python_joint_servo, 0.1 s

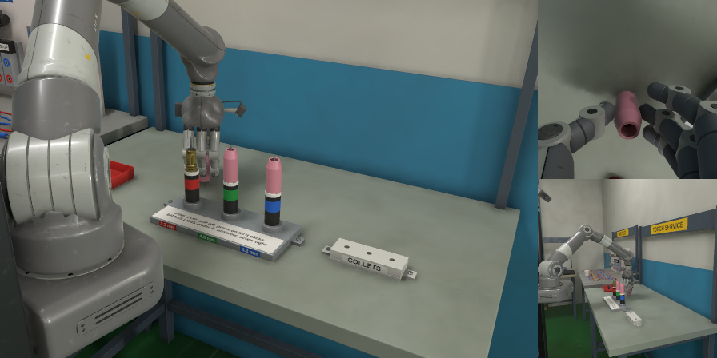R joints -54 46 -35 89 13 65 129, 590 303 55, 0 0 -100, -75 -66 0, 27, tips 0 -27 176, 30 32 178, 0 24 180, -30 32 178. Torso joints 716. Camera -243 -601 570, 70 58 -41, 65 -76 3
arm.servo_j([-0.938, 0.801, -0.618, 1.551, 0.227, 1.132, 2.260])
arm.gripper.move(0.027)
arm.move_thumb(0.000, -0.027, 0.176)
arm.move_index(0.030, 0.032, 0.178)
arm.move_middle(0.000, 0.024, 0.180)
arm.move_ring(-0.030, 0.032, 0.178)
torso.move(0.716)

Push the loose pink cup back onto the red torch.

arm.servo_j([-0.963, 0.731, -0.647, 1.571, 0.174, 1.189, 2.256])
arm.gripper.move(0.013)
arm.move_thumb(0.000, -0.023, 0.175)
arm.move_index(0.030, 0.031, 0.178)
arm.move_middle(0.000, 0.020, 0.179)
